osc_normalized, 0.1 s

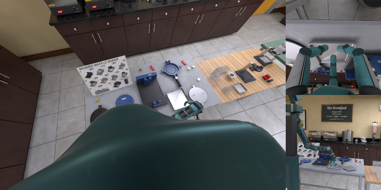R 225 -463 70, 37 0 -93, 46 87 19, 28, tips 0 -23 153, 19 11 152, -19 11 152. Base. Camera 89 -18 885, 41 -13 -90, -30 -95 0

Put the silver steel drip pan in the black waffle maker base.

[0.014, -0.005, -0.032, 0.000, 0.000, 0.007, 0.61, 0.000, 0.000, 0.000, 0.000, 0.000, 0.000, 0.000, 0.000, 0.000, 0.000, 0.000, 0.000]
